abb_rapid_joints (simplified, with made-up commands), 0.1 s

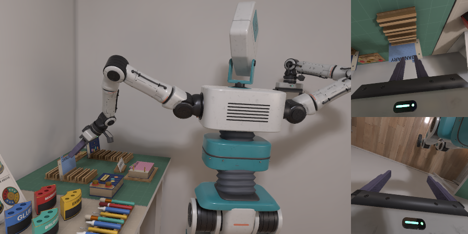R joints 8 119 22 122 -49 98 -141, 286 -335 375, 0 0 -100, 0 100 0, 128. L joints 26 122 -77 113 40 -41 119, 212 746 135, 14 65 -74, -98 21 0, 31. Torso joints 398. Base. Camera -1027 360 561, 98 -8 -17, -7 -100 6
T_ROB_R: MoveAbsJ [8.3,119.0,22.2,122.2,-48.9,97.7,-141.2], v10, fine, tool0;
T_ROB_R: g_MoveTo 128.0;
T_ROB_L: MoveAbsJ [26.2,121.6,-76.6,112.6,40.0,-40.9,118.9], v10, fine, tool0;
T_ROB_L: g_MoveTo 31.3;
Set_torso [398.0];
Set_base [0.0,0.0,0.0];

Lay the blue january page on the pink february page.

T_ROB_L: MoveAbsJ [29.9,120.2,-81.9,111.4,26.9,-44.5,127.0], v300, fine, tool0;
